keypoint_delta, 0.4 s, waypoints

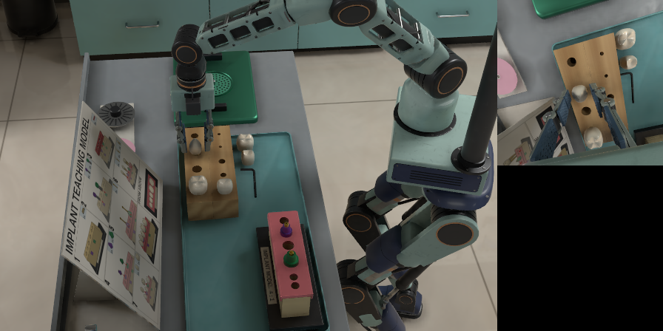R -128 1217 1288, -1 100 0, 100 1 10, 42. Camera 1318, 0 71 71, 100 0 0

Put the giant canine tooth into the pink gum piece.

R500501500499500500499501500
